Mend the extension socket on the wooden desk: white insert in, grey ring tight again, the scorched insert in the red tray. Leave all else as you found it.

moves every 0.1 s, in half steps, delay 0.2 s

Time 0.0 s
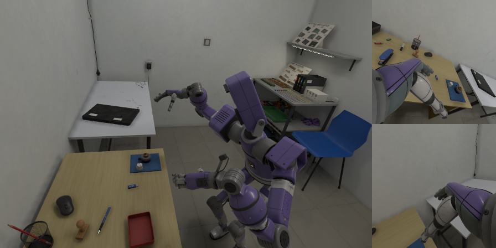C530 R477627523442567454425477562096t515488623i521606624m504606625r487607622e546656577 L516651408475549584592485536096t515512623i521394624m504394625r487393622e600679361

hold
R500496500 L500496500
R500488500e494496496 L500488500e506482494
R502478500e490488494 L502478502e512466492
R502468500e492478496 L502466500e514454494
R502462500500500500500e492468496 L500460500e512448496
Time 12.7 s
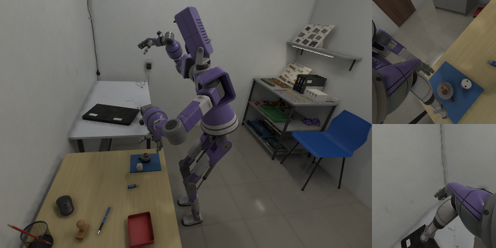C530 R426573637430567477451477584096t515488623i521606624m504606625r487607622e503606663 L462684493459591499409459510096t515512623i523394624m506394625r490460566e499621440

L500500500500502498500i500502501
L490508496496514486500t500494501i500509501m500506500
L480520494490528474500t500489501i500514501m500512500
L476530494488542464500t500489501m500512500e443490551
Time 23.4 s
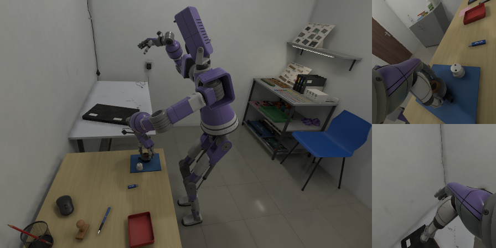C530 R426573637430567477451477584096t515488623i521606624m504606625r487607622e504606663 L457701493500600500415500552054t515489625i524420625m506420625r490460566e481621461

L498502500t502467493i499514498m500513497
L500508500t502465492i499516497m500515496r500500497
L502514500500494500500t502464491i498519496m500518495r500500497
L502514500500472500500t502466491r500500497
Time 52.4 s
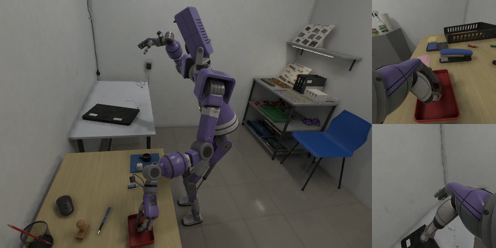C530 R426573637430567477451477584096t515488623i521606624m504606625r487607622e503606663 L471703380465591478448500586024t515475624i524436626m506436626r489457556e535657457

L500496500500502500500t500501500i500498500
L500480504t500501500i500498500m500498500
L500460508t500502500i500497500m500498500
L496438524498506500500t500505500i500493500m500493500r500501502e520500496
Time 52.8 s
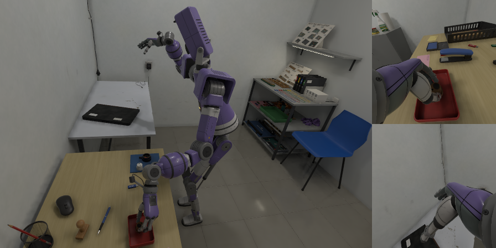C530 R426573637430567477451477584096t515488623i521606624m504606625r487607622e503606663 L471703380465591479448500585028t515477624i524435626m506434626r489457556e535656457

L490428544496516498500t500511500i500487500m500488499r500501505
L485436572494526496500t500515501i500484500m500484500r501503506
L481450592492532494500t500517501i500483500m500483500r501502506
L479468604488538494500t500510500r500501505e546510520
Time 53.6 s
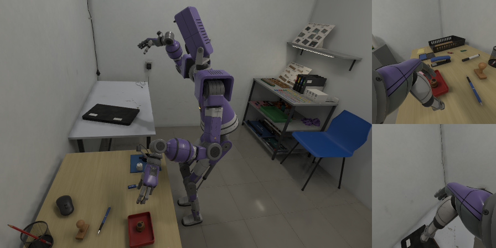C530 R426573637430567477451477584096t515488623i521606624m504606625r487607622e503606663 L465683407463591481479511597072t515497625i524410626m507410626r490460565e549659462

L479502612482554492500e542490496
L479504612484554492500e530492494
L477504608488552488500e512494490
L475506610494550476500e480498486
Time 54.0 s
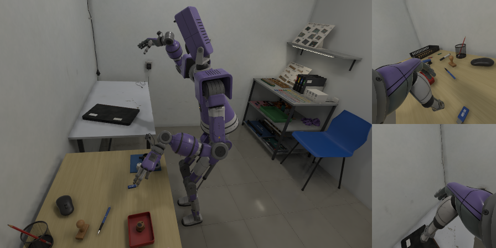C530 R426573637430567477451477584096t515488623i521606624m504606625r487607622e504606663 L460682431462591484518524595072t515496624i524410626m507410626r490460566e558658463

L473508606500546464500e446502485
L473514600504542456500e426506495
L473522594508536456500e418508507
L479532576508528466500
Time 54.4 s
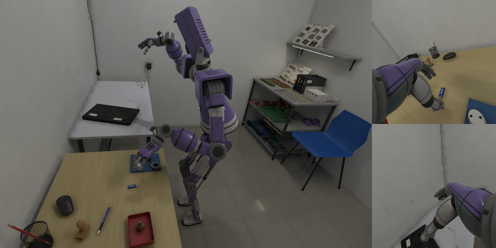C530 R426573637430567477451477584096t515488623i521606624m504606625r487607622e503606663 L456683454474596491554522581072t515496624i524410626m507410626r490460566e554658461

L485538558506520476500
L492536532504510488500
L496530514502504496500
L498518504
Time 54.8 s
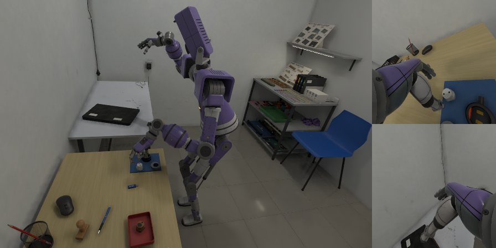C530 R426573637430567477451477584096t515488623i521606624m504606625r487607622e504606663 L452690471498600499574502567072t515496624i524410626m507410626r490460566e541660464

hold
hold
L500500500
L500502500t500496501i500502500m500503500
L500514500t500490501i500507500m500508500
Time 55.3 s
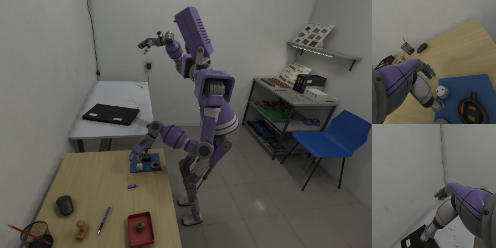C530 R426573637430567477451477584096t515488623i521606624m504606625r487607622e504606663 L451694473500600500575500566072t515496624i524410626m507410626r490460566e541661465

L500526500t500487500i500511500m500512500
L500532500i500511500m500512500
L500530500t500491500i500511500m500513500
L502528500t500491500i500512500m500513500
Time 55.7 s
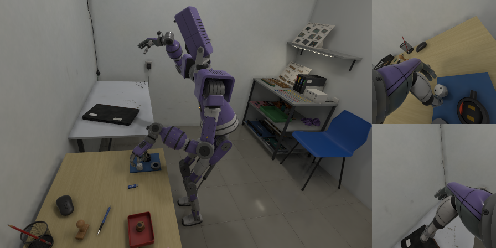C530 R426573637430567477451477584096t515488623i521606624m504606625r487607622e504606663 L451698473500600500575500566051t515485625i524419626m507420626r490460566e541661466

L500520500t500491500i500512500m500506500
L500510500t500495500i500506500m500506500
Lt500496500i500504500m500501500
Lt500498499i499503499m500502499
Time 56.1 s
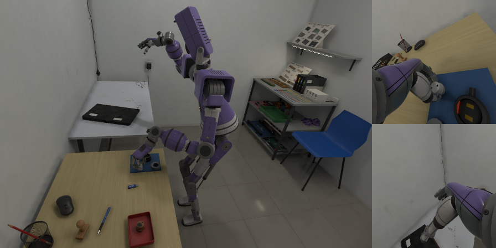C530 R426573637430567477451477584096t515488623i521606624m504606625r487607622e504606663 L451703473500600500575500566028t515475625i524433626m507432626r490460566e542661467

Lt501493498i499506498m500504498r500499499
Lt501488497i499508498m499507497r500500497
Lt502486496r500500497
L500498500t501485496i499507498m500506498r500500497
L500482500r500500497
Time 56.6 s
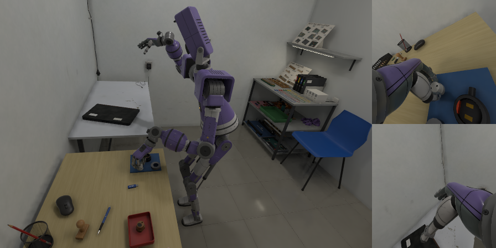C530 R426573637430567477451477584096t515488623i521606624m504606625r487607622e504606663 L451703473500600500575500566024t515474624i524436625m506434625r490460564e543661467

L500466500500504500500i499508498m500507498r500500497
L498462500500524500500r500499497e500484464
L500468500500546500500e509472440
L502472502500560500500r500499498e513462428
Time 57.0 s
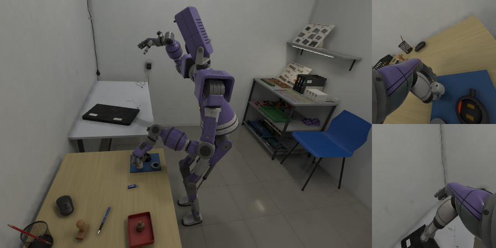C530 R426573637430567477451477584096t515488623i521606624m504606625r487607622e504606663 L451698473500600500577500563024t515474624i524435625m506434625r490460560e542661466

L504472508500568498500
L506472516502574498500r500499498
L506478522502574500500
L508486526502574500500
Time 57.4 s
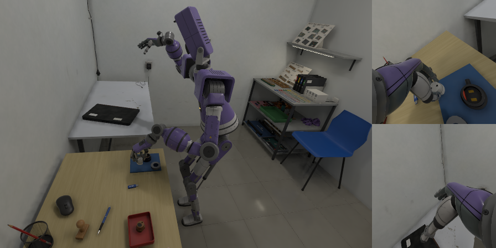C530 R426573637430567477451477584096t515488623i521606624m504606625r487607622e504606663 L452692474500600499597500523024t515474624i524436626m506434625r490458557e544654452

L510492528502572500500
L510496530502572500500
L508498530502572500500
L508500530502572500500
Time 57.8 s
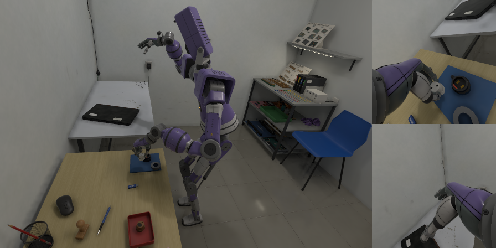C530 R426573637430567477451477584096t515488623i521606624m504606625r487607622e504606663 L454689480500600499595500469024t515474624i524436626m506434625r490458556e543643439

L510500530502572498500
L510500530502572498500
L508502530502572500500
L508504530502570500500
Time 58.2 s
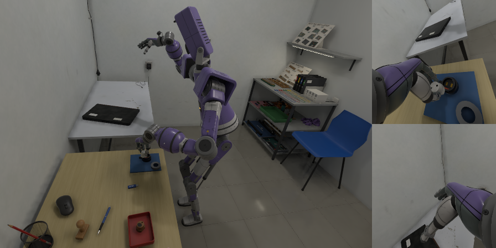C530 R426573637430567477451477584096t515488623i521606624m504606625r487607622e504606663 L456689487500600499565499424024t515474624i524436626m506434625r490458556e536636434

L508506528502566500500
L506512520500550500500
L504516512500534498500
L502516506500516498500
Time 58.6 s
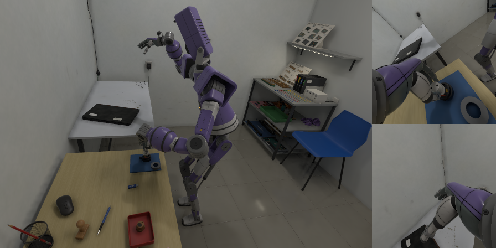C530 R426573637430567477451477584096t515488623i521606624m504606625r487607622e504606663 L457691493499600500521501402024t515474624i524436626m506434625r490458556e526637436

L500514502
L500510500
L500508498
hold
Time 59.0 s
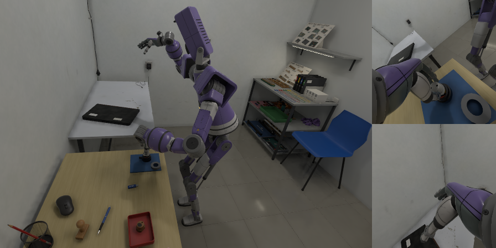C530 R426573637430567477451477584096t515488623i521606624m504606625r487607622e504606663 L458694494500600500510500401024t515474624i524436626m506434625r490458556e523638439

hold
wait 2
L502500500500502500500
L502502500
L500504500
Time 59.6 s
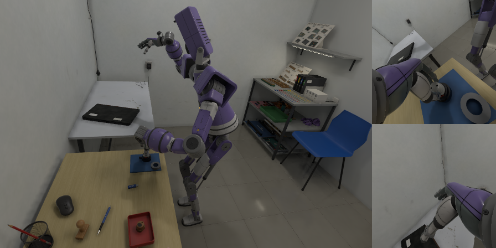C530 R426573637430567477451477584096t515488623i521606624m504606625r487607622e504606663 L458695494500600500511500401024t515474624i524436626m506434625r490458556e523638439

L500508502
L500510500
L500510500
L500510500
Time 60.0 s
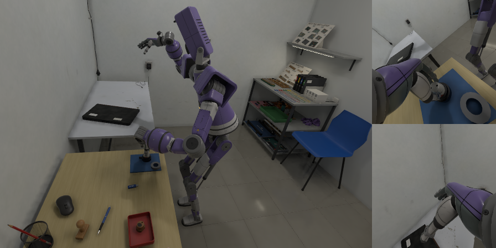C530 R426573637430567477451477584096t515488623i521606624m504606625r487607622e504606663 L458696494500600500510500400024t515474624i524436626m506434625r490458556e523639439

L500512500
L500512500
L500510500
L500510500
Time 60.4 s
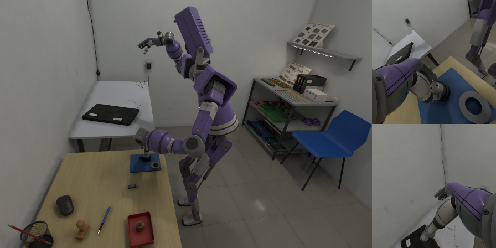C530 R426573637430567477451477584096t515488623i521606624m504606625r487607622e504606663 L458698494500600500510500400024t515474624i524436626m506434625r490458556e523640440

L500500500
hold
hold
hold
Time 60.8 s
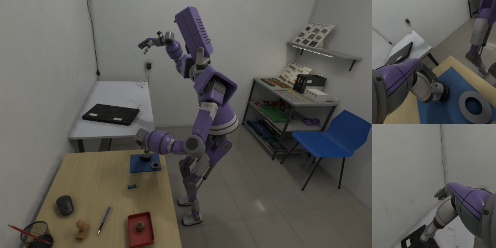C530 R427573637430567477451477584096t515488623i521606624m504606625r487607622e504606663 L458699494500600500510500400024t515474624i524436625m506435625r490458556e523640440

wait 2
Lt501489497i498506498m500505498r500499500
Lt500496499i499502499m500502499
L500500500t500501500i500499500m500499500r500501500
L500496500t500501500r500501500
L500482500t500501500i500498500m500498500
L502466498500494500500t500502500i500498500m500497500
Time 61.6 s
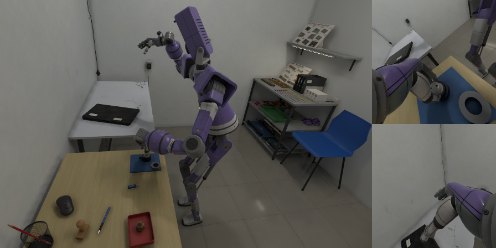C530 R426573637430567477451477584096t515488623i521606624m504606625r487607622e504606663 L458699494500600500510500400027t515476624i524435625m506434625r490458556e523640440

L506462492500474500500t500505500i500494500m500494500r500500501
L514470486500452500500t500510500i500488500m500490500r500501505
L522480480500436500500t500514500i500484500m500486500r500502506
L528490474500430502500t501517500i500483500m500484500r500502506
